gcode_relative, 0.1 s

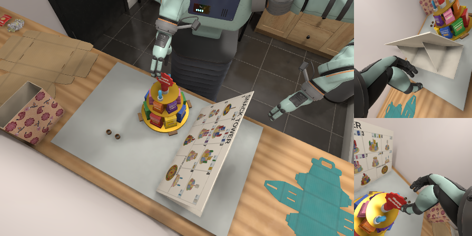R 420 -121 311, 9 0 -100, 97 -25 8, 48, tips 13 10 104, 20 70 105, 5 71 105. L 460 292 239, 0 0 -100, -71 71 0, 25, tips 12 -21 104, 20 -58 105, 5 -58 105. Base. Camera 831 -9 825, -43 -5 -90, -20 98 4

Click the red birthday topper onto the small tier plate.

T1 G91 G1 X3.4 Y-14.5 Z-6.0 A0.2 B0.5 C5.0 S80.6
T1 M100 (thumb) 0.0 -5.7 -0.8
T1 M100 (index) 0.1 4.7 -1.0
T1 M100 (middle) -0.2 5.5 0.0
T2 G91 G1 X0.0 Y-0.6 Z0.2
